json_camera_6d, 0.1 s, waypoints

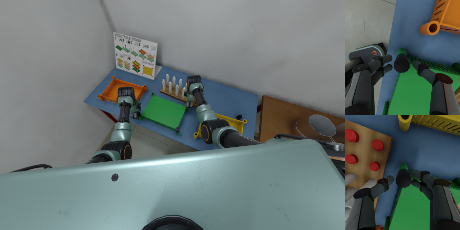R 121 -85 864, 0 45 89, -9 89 -45, 37, tips 0 -27 145, 12 27 147, -12 27 147. L -247 -12 828, 0 45 89, 18 -88 44, 43, tips 0 31 145, 12 -30 146, -12 -30 147. Base. Camera 827, 0 -45 -89
{"right": {"position": [0.121, -0.085, 0.864], "rotation": [0.996, 0.079, -0.041, -0.089, 0.891, -0.445], "gripper": 0.037, "thumb": [0.000, -0.027, 0.145], "index": [0.012, 0.027, 0.147], "middle": [-0.012, 0.027, 0.147]}, "left": {"position": [-0.247, -0.012, 0.828], "rotation": [-0.983, -0.165, 0.082, 0.184, -0.879, 0.440], "gripper": 0.043, "thumb": [0.000, 0.031, 0.145], "index": [0.012, -0.030, 0.146], "middle": [-0.012, -0.030, 0.147]}, "base": [0.000, 0.000, 0.000]}

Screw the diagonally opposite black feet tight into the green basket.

{"right": {"position": [0.121, -0.085, 0.864], "rotation": [0.996, 0.081, -0.042, -0.091, 0.891, -0.445], "gripper": 0.020, "thumb": [0.000, -0.020, 0.145], "index": [0.012, 0.019, 0.147], "middle": [-0.012, 0.019, 0.147]}, "left": {"position": [-0.247, -0.012, 0.828], "rotation": [-0.983, -0.165, 0.082, 0.184, -0.879, 0.440], "gripper": 0.021, "thumb": [0.000, 0.019, 0.145], "index": [0.012, -0.018, 0.146], "middle": [-0.012, -0.017, 0.147]}, "base": [0.000, 0.000, 0.000]}
